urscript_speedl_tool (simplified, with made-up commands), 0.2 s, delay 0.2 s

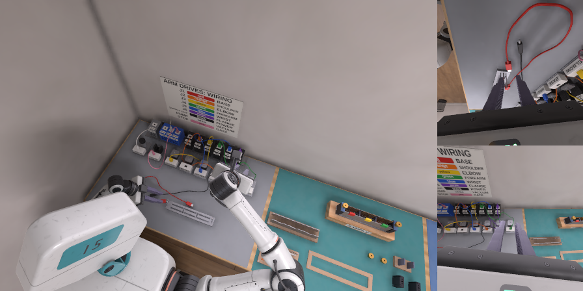R 111 838 386, 31 78 55, 87 0 -50, 27. L -263 1203 399, 58 81 5, -8 0 100, 32. Base. Camera 1274, 2 86 51, 100 -3 0

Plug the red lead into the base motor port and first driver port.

right: speedl(in_tool([-0.001, 0.000, 0.001, 0.00, 0.00, 0.00]), a=5)
right: rq_move(201)
left: speedl(in_tool([-0.001, -0.001, 0.003, 0.00, 0.00, 0.00]), a=5)
left: rq_move(192)
set_base([0.000, 0.000, 0.00])
